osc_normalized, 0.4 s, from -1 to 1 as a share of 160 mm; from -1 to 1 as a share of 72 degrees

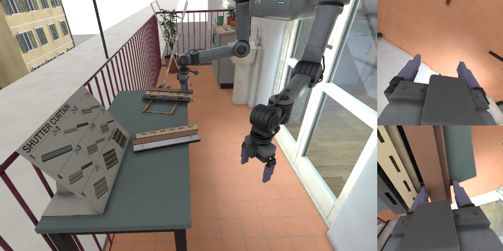R 290 -454 29, 0 0 -100, -67 -74 0, 63. L 480 401 90, 0 0 -100, 0 -100 0, 94. Base. Camera 946 777 639, -41 -74 -54, -87 50 -3

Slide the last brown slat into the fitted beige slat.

[0.000, 0.000, -0.014, 0.000, 0.003, 0.000, -0.34, 0.000, 0.000, 0.000, 0.000, 0.000, 0.000, -1.00, 0.000, 0.000, 0.000]
